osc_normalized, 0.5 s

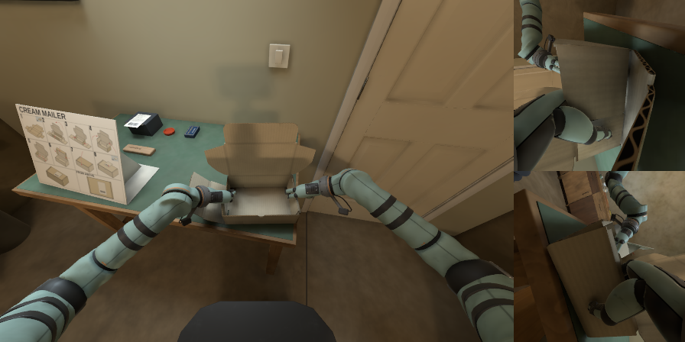R 493 -133 36, 41 26 -87, -12 97 23, 8, tips 11 33 102, 17 53 105, 3 54 105. L 503 106 34, 71 -4 -70, 5 100 0, 0, tips 13 -35 105, 18 -45 105, 3 -46 106. Base. Head 0 40. Camera 148 -1 554, 67 0 -74, 0 -100 0

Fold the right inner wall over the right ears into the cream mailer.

[-0.002, -0.001, -0.069, 0.000, -0.002, 0.005, 0.99, -0.002, -0.010, 0.006, 0.000, 0.000, 0.000, 0.000, 0.000, 0.000, 0.000, 0.000, 0.000, 0.000, 0.000, 0.000, 1.00, 0.000, 0.000, 0.000, 0.000, 0.000, 0.000, 0.000, 0.000, 0.000, 0.000, 0.000, 0.000, 0.000, 0.000]
